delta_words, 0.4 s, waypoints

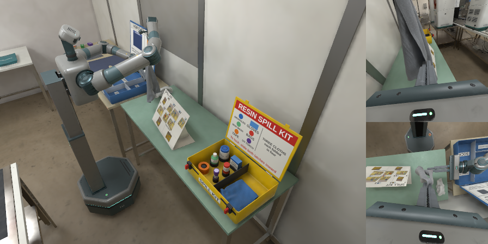R -276 730 1729, -16 99 4, -30 -9 95, 3. L -344 930 1738, 47 37 -80, -86 0 -51, 2. Base. Camera 2094, -2 63 78, 100 4 0

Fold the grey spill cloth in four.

R right 0 open 3 L tipaway 0 close 2 B500500500
